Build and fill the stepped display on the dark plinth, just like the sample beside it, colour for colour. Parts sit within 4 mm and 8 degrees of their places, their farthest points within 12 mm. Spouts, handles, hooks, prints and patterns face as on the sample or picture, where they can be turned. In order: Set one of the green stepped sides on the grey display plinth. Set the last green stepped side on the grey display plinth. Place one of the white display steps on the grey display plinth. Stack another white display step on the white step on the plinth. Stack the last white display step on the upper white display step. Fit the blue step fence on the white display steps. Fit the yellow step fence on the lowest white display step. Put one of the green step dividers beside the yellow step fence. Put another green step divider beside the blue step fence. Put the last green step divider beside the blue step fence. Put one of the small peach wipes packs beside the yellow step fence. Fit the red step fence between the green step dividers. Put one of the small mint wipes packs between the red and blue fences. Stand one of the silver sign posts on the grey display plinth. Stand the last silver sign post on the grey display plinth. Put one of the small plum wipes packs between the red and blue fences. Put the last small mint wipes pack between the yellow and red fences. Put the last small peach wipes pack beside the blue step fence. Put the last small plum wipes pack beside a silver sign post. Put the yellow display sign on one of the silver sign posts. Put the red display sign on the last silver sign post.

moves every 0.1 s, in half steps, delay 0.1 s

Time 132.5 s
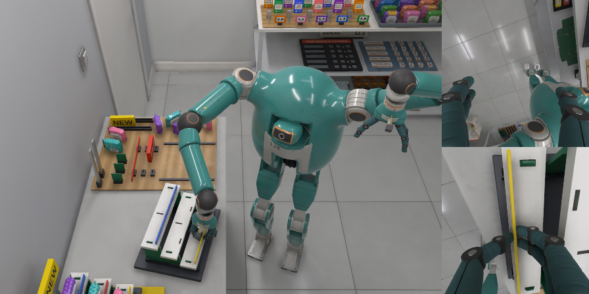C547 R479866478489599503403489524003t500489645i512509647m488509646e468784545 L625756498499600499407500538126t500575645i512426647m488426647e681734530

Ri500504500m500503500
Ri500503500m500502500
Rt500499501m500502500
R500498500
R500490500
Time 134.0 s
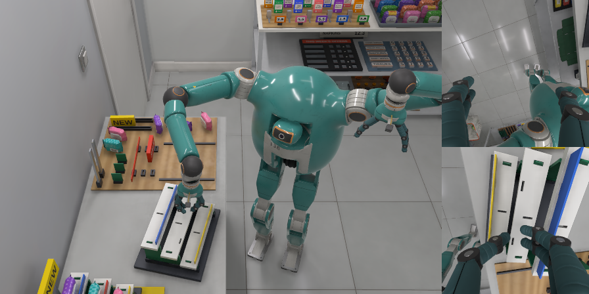C547 R465837493489599499401489497016t500483646i512516647m488516646e456767562 L625756498499600499407500538126t500575645i512426647m488426647e682734530

R416482584502456502500
R414494585500456500500e459492601
R416502584500454500500
R416512584500454502500
R416520582500456502500
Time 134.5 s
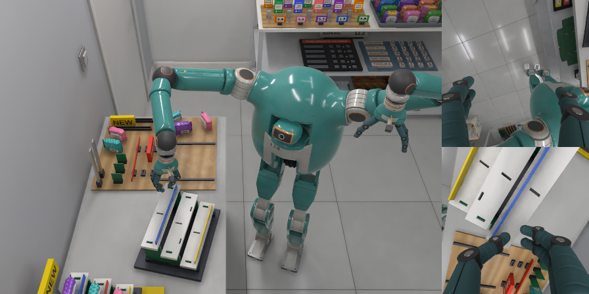C547 R442834516489599495411488456016t500483646i512516647m488516646e443765590 L625756498499600499407500538126t500575645i512426647m488426647e681735530

R418532582500456500500
R418538582500456500500
R418538582500456500500
R420538581500454502500
R420540581500454502500
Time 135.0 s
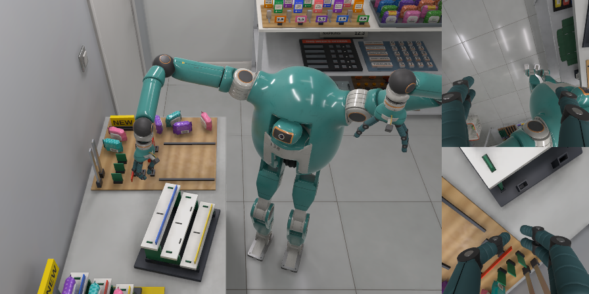C547 R419843538492599490436487424016t500483646i512516647m488516646e440767613 L625756498499600499407500538126t500575645i512426647m488426647e681735530

R420540581500456500500
R417540580498456500500
R419538580498456500500
R421538579498456502500
R423540577498456502500
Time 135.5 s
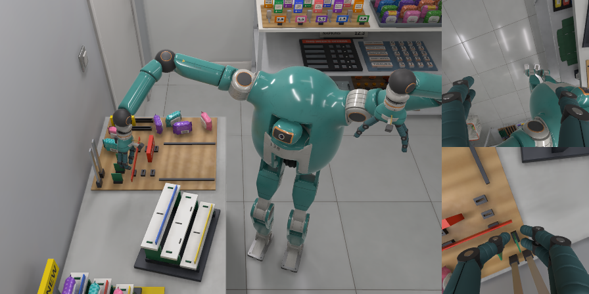C547 R397854561497599487473486405016t500483646i512516647m488516646e441769624 L625756498499600499407500538126t500575645i512426647m488426647e681735530

R434540564500462502500
R451536548500472502500e491516479
R471528527500484500500
R486518511500492502500
hold
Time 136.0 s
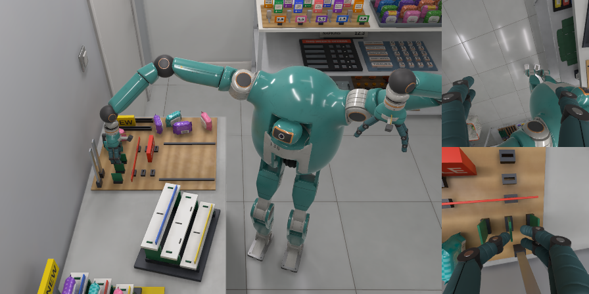C547 R384863575500599486498486401016t500483646i512516647m488516646e440774622 L625756498499600499407500538126t500575645i512426647m488426647e682734531

hold
R500500500
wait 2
R498504500
R497512503
R497524503
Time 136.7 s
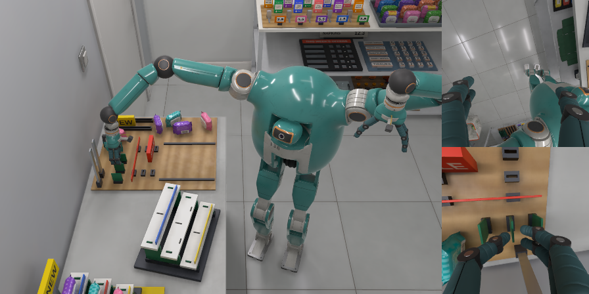C547 R383864575499599486499486401016t500483646i512516647m488516646e440774621 L625756498499600499407500538126t500575645i512426647m488426647e681734530

R496534501
R498532500
R500524500t500505500i500495500m500496500
R500512500m500495500
Rt500505500i500494500
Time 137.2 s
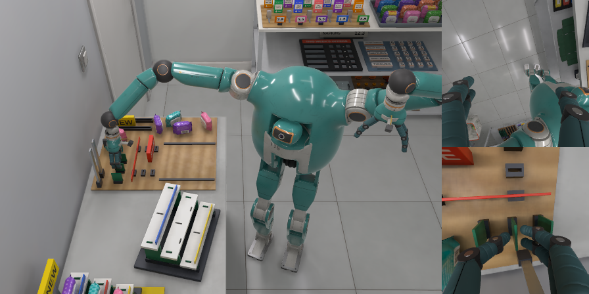C547 R383872576500599487499487401014t500484646i512515647m488515646e439778619 L625756498499600499407500538126t500575645i512426647m488426647e681734530

Rt500505500i500494500m500495500
Rt500505500i500494500m500495500
Rt500505500i500494500m500495500
Rt500502499i500498499m500499500
Rt500513494i500490495m500491496
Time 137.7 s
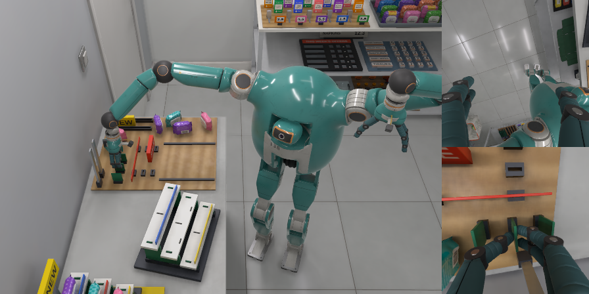C547 R383872576499599486499486401002t500490646i512508648m488509647e439778618 L625756498499600499407500538126t500575645i512426647m488426647e681734530

Rt500523486i500481490m500483491
Rt500530480i500476486m500477487
Ri500476486
R500490500i500475486
R500476500t500528482m500477488
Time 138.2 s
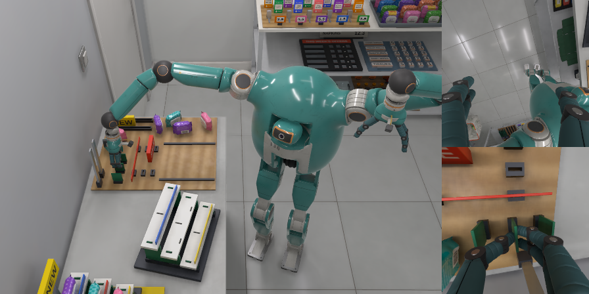C547 R383872576499599486499486401000t500493645i512507647m488508646e439778618 L625756498499600499407500538126t500575645i512426647m488426647e681734530

R502456498
R507438494
R519426483500502498500
R534422468
R552428447502504500500
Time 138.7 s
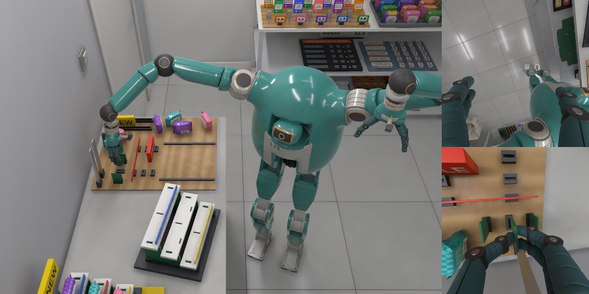C547 R385859574500599486498486401000t500493645i512507647m488508646e440772623 L625756498499600499407500538126t500575645i512426647m488426647e681734530

R567438432502504500500
R577450421502504500500
R582456418502506500500
R586458415500506498500
R585458413500506498500
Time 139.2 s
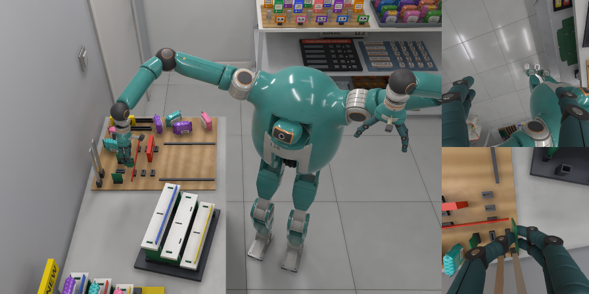C547 R403842555499599488494488401000t500493645i512507647m488508646e442767624 L625756498499600499407500538126t500575645i512426647m488426647e681734530

R583458414502506498500e496488454
R584458416502506500500
R584458416502506500500
R584462416502506498500
R585464413500506498500
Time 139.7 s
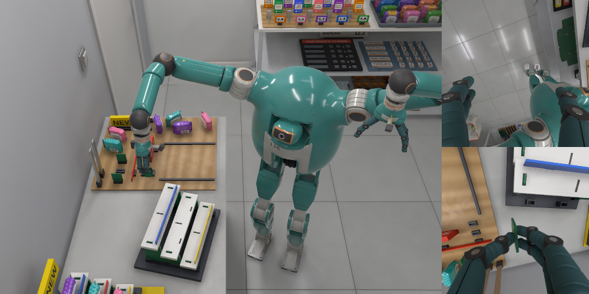C547 R426831531498599489489488401000t500493645i512507647m488508646e441765611 L625756498499600499407500538126t500575645i512426647m488426647e681734530

R585470413500506500500
R587480413500506500500e517488410
R587492413500506498500e524488405
R585506413500506498500
R582522416502506500500
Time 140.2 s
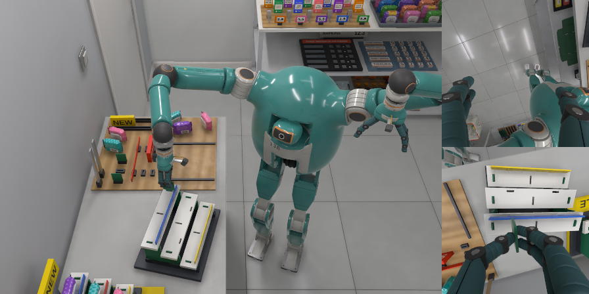C547 R450824507498599489483489402000t500493645i512507647m488508646e444763588 L625756498499600499407500538126t500575645i512426647m488426647e681734530

R577542421502506500500
R570560429500504500500
R555572443498504500500
R540576458e526530449
R521574477
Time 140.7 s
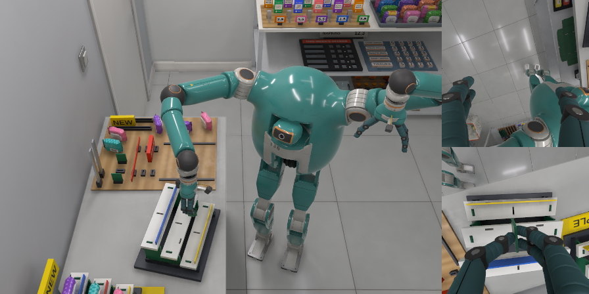C547 R470837487498600490478490403000t500493645i512507647m488508646e453769564 L625756498499600499407500538126t500575645i512426647m488426647e681734530

R510564490500500500500
R503552497
R500536500
R498518500
hold
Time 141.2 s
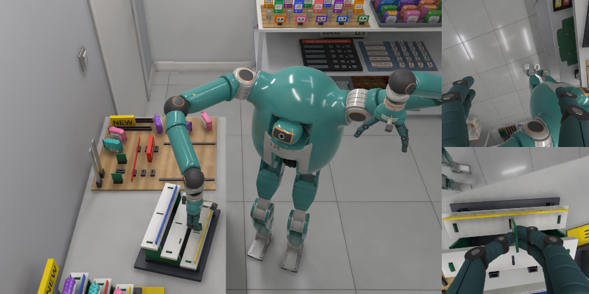C547 R473853483498600491478490403000t500493645i512507647m488508646e456776559 L625756498499600499407500538126t500575645i512426647m488426647e681734530

hold
hold
R501502504496502501500
R502504508495506503500t500527483m500476487
R500508508495506503500
